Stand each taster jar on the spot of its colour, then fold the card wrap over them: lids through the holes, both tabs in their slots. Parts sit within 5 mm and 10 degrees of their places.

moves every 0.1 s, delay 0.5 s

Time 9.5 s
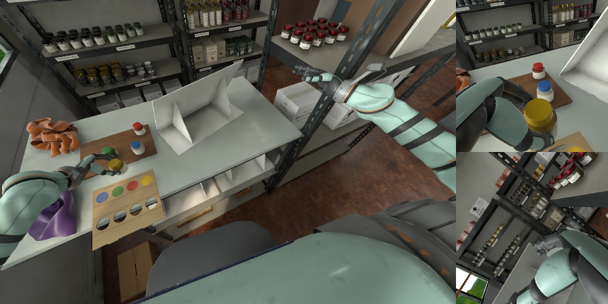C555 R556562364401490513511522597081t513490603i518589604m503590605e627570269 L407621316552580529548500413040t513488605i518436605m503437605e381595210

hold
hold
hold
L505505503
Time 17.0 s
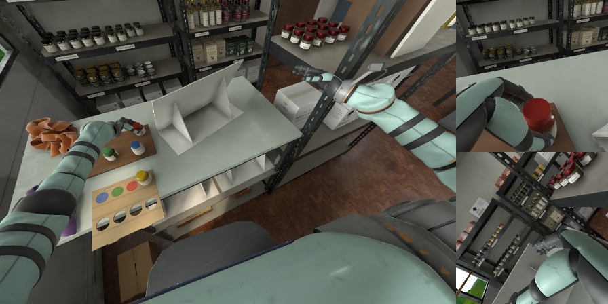C555 R556562363401490513511522597081t513490603i518589604m503590605e627570268 L397636376547580537562500421040t513489605i518437606m503437605e405588270

L506491445500506499500
L506494445500506499500
L507496445500506499500
L506497445499506499500
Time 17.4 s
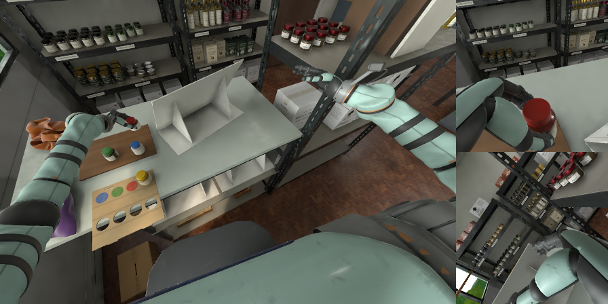C555 R556562363401490513511522597081t513490603i518589604m503590605e627570268 L398622368547581536560500420040t513489605i518437606m503437605e393592257

L506499446499506499500
L506504450499505499500
L506510455500505499500
L505516463500504499500
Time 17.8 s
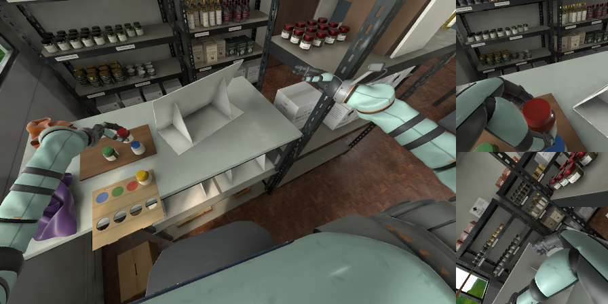C555 R556562364401490513511522597081t513490603i518589604m503590605e627570268 L401618345550580533554501416040t513489605i518437606m503437605e385596235

L504519471500504499500
L503518479
L502515485
L501509491
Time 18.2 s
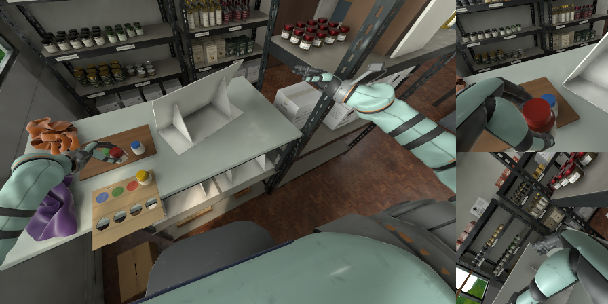C555 R556562364401490513511522597081t513490603i518589604m503590605e627570269 L403619325552580529549500413040t513489605i518437606m503437605e381595219

L500502496499500500500
hold
hold
hold
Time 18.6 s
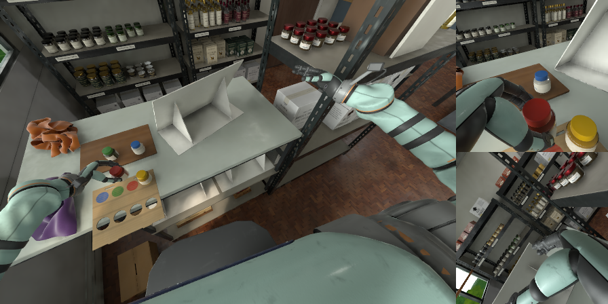C555 R556562364401490513511522597081t513490603i518589604m503590605e627570269 L405627313554580527544501410040t513489605i518437606m503437605e382596206

hold
L500498500
hold
hold
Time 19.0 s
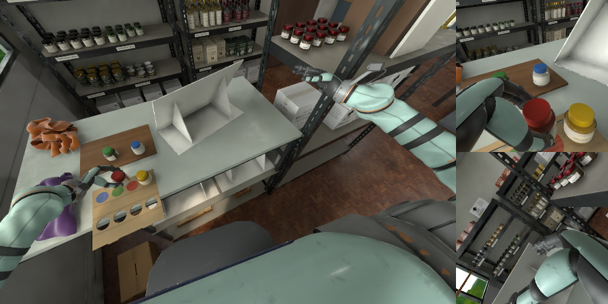C555 R556562364401490513511522597081t513490603i518589604m503590605e627570269 L405630310554580526544500410040t513489605i518437606m503437605e382596204

hold
L505506498
L508512497
L508514497
L506513497
L503510498
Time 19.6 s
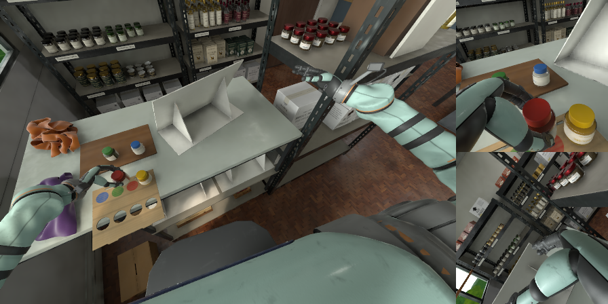C555 R556562364401490513511522597081t513490603i518589604m503590605e627570269 L405630311554580526544499410040t513489605i518437606m503437605e382596205

L501507499
L500504499
hold
hold
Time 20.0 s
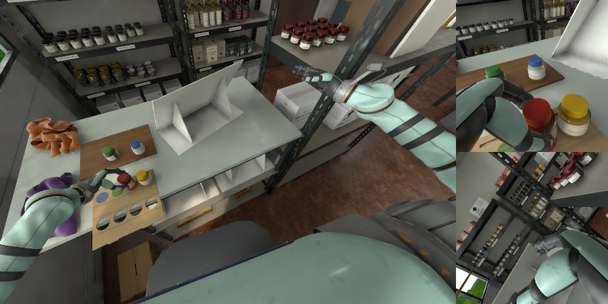C555 R556562364401490513511522597081t513490603i518589604m503590605e627570269 L408636310554580526544500410040t513489605i518437606m503437605e386600204

L500499499t500489499i499508499
L500500499t500496500i500503500m500501500
Lt500501500i500499500m500499500
Lt500501500i500499500m500498500
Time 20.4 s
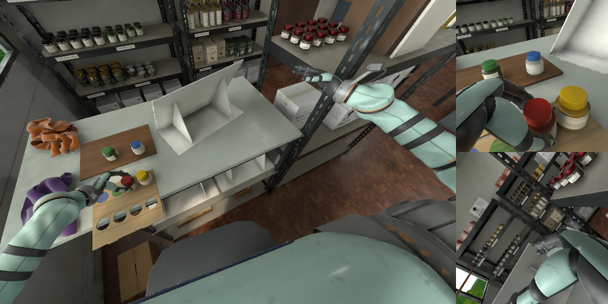C555 R556562364401490513511522597081t513490603i518589604m503590605e627570269 L409639310554580526544500410040t513489605i518437606m503437605e387601204

Lt500502500i500498500m500498500
L500498499t500502500i500498500m500497500
L497489497t500506500i500493500m500493500
L494479496t500510500i500487500m500488500
L490471495500499500500t500510500i500486500m500487500
L485465497501498500500t500506500e488484497
L478465506500494500500
L471470517500490500500
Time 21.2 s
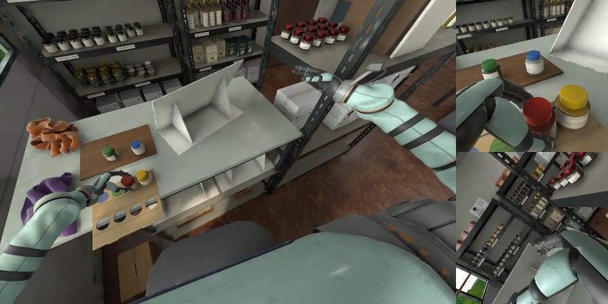C555 R556562364401490513511522597081t513490603i518589604m503590605e627570269 L409639310554580526544499410045t513492605i518434606m503434605e387601204

L468482529500489500500
L466494536500489501500
L468501535500489501500
L472503531500490501500
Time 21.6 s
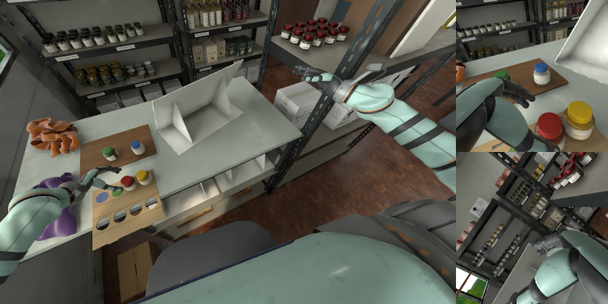C555 R556562364401490513511522597081t513490603i518589604m503590605e627570269 L404627309553580527546500411069t513502605i518420606m503421605e382595202

L475503526500491501500
L477503522500492501500
L481504517500493501500
L485504512500495501500
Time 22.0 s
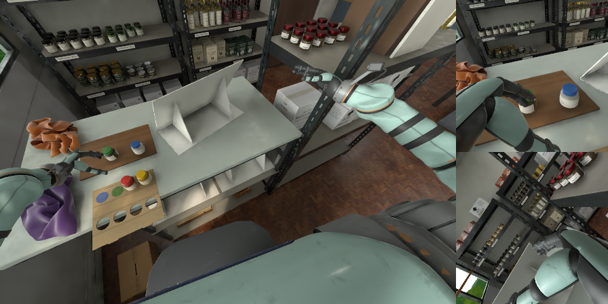C555 R556562364401490514511522597081t513490603i518589604m503590605e627570269 L390619321548580535559500419070t513502605i518419606m503420605e379592213

L491503506500497501500
hold
hold
hold
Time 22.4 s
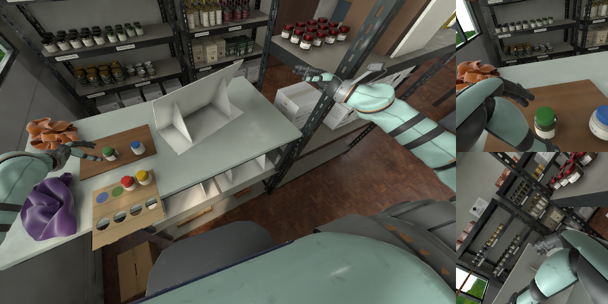C555 R556562364401490514511522597081t513490603i518589604m503590605e627570268 L379621333543581540569499427070t513502605i518419606m503420605e380593224

L502505501t500496499i499503499m500505500
L504511503t500496499
L505514504t500496500i500503500m500505500
L506516504t500494500i500505500m500505500
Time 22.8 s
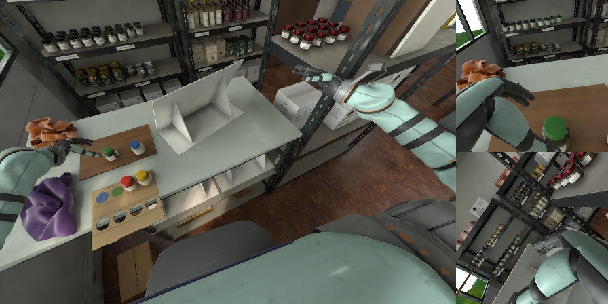C555 R556562364401490513511522597081t513490603i518589604m503590605e627570268 L374623337541581542572499431070t513502605i518419606m503420605e381594228

L505515504t500494500i500506500m500505500
L505513504m500505500
L504511503t500495500i500505500m500505500
L504509502t500495500i500506500m500505500
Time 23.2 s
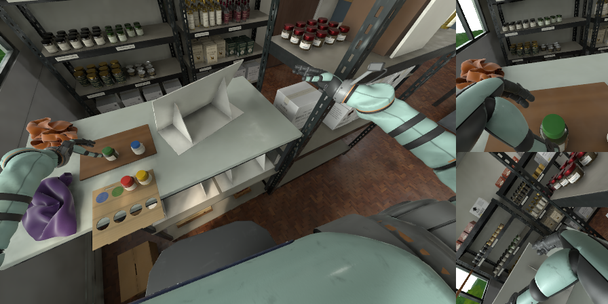C555 R556562364401490513511522597081t513490603i518589604m503590605e627570269 L375625338541581542572499431064t513499604i518422605m503423605e382595229

L503508501t500495500m500505500
L502506501t500495500i500505500m500505500
Lt500496500i500505500m500505500
Lt500499500i500501500m501500500
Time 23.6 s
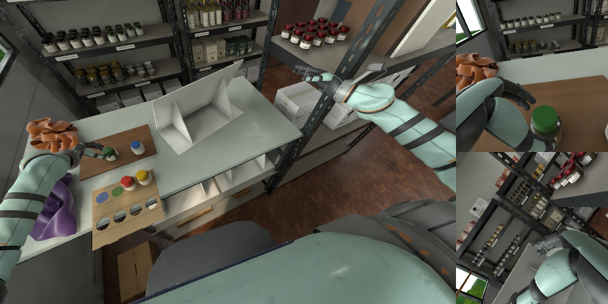C555 R556562364401490513511522597081t513490603i518589604m503590605e627570268 L378633340541581542572499431052t513493604i518428605m503429605e386599232

L500499499t500493500i500503500m500501500
Lt500487498i500506499m500503499
Lt501486498i500508499m500504499
Lt501486498i500509499m500506499
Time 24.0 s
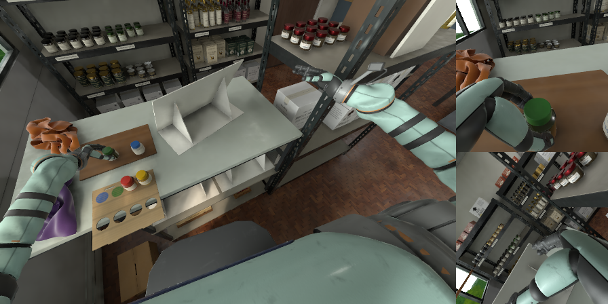C555 R556562364401490513511522597081t513490603i518589604m503590605e627570269 L379637341541581542572500431043t513489604i518433605m503434605e387600232

Lt501486498i500510499
hold
L500498500
L500492499
L501484497500501500500
L504480487501504500500
L509480476501508500500
L513485464500511500500
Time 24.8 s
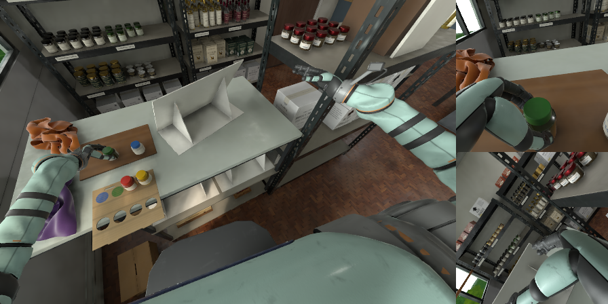C555 R556562364401490513511522597081t513490603i518589604m503590605e627570269 L379637341540581542572500431040t513487604i518435605m503435605e387600233

L516491455500513500500
L517496454500514499500
L516499458500513499500
L515501464500511499500e496490469
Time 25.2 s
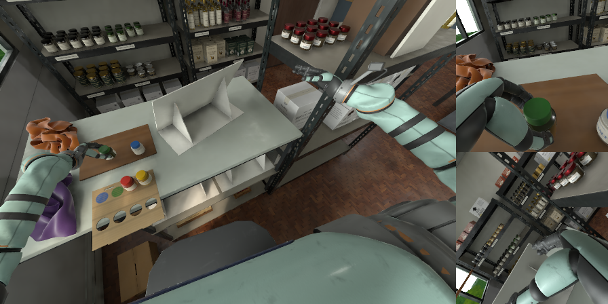C555 R556562363401490513511522597081t513490603i518589604m503590605e627570268 L380631337542581541570500428040t513487604i518435605m503435605e385598230

L513502469499509499500e499493474
L511503474499507499500
L509503479500505500500
L506502487
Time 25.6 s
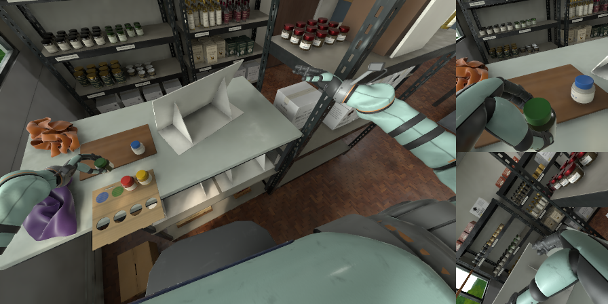C555 R556562364401490513511522597081t513490603i518589604m503590605e627570269 L387628319548581533555501417040t513487604i518435605m503435605e380594213

hold
L500498499
hold
L501499499
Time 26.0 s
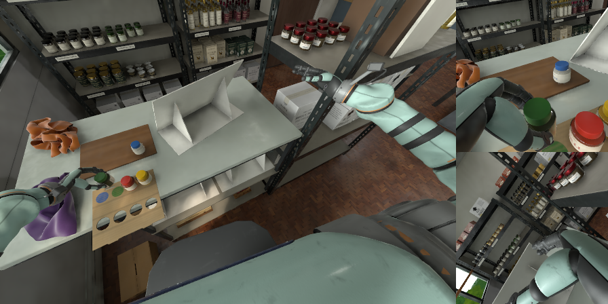C555 R556562364401490513511522597081t513490603i518589604m503590605e627570269 L392629307552581526545500411040t513487604i518435605m503435605e379590201

L504505497
L507511496
L507513496
L505512497
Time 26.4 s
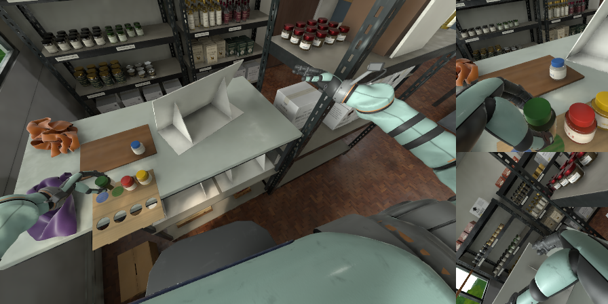C555 R556562364401490513511522597081t513490603i518589604m503590605e627570269 L393630305552581526544500410040t513487604i518435605m503435605e379590199

L503510498
L501507498
L500503499
hold
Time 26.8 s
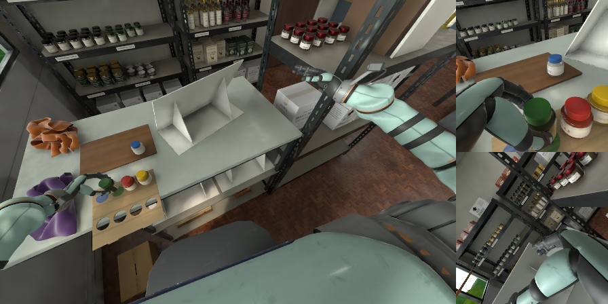C555 R556562364401490513511522597081t513490603i518589604m503590605e627570269 L395633304552581526544500410040t513487604i518435605m503435605e381592198

hold
hold
L500499499t501493499i499505499m500503499
L500500499t501500500i500501500m500501500
